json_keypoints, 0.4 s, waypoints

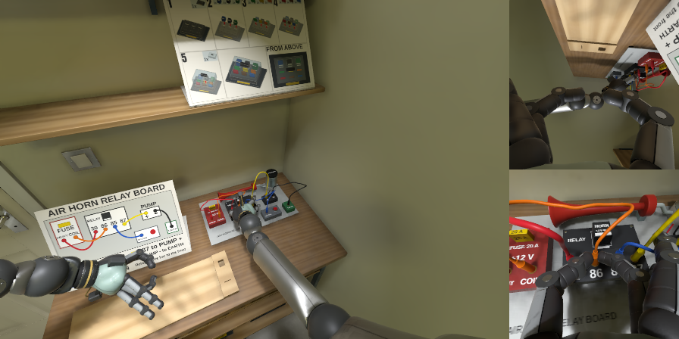R 743 -55 63, 83 9 -56, 16 -98 8, 3, tips 0 -10 144, 23 79 145, 0 11 146, -23 86 142. L 449 217 187, 20 -72 -67, 97 26 1, 21, tips 0 20 129, 23 -103 129, 0 -19 130, -23 -103 129. Base. Camera 137 -13 791, 75 -14 -64, -18 -98 0
{"right": {"points": [643.8, -65.4, 130.1, 741.1, -43.7, 62.3, 744.8, -66.5, 64.2], "thumb": [0.0, -9.5, 143.9], "index": [23.0, 79.3, 144.9], "middle": [0.0, 11.3, 145.8], "ring": [-23.0, 86.3, 141.8]}, "left": {"points": [424.6, 303.3, 267.1, 468.6, 222.5, 187.3, 428.7, 211.7, 187.0], "thumb": [0.0, 20.3, 129.2], "index": [23.0, -102.7, 129.1], "middle": [0.0, -18.7, 130.5], "ring": [-23.0, -102.8, 129.1]}, "base": [0.0, 0.0, 0.000]}

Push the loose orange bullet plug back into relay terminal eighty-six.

{"right": {"points": [642.9, -66.7, 120.7, 739.6, -46.8, 51.9, 742.8, -66.5, 53.5], "thumb": [0.0, 12.7, 131.6], "index": [23.0, 79.8, 144.6], "middle": [0.0, -24.1, 124.3], "ring": [-23.0, 88.6, 140.8]}, "left": {"points": [425.1, 303.3, 267.0, 469.0, 222.5, 187.2, 429.3, 211.7, 186.9], "thumb": [0.0, 20.2, 129.3], "middle": [0.0, -18.6, 131.0], "ring": [-23.0, -102.7, 129.1]}, "base": [0.0, 0.1, 0.000]}
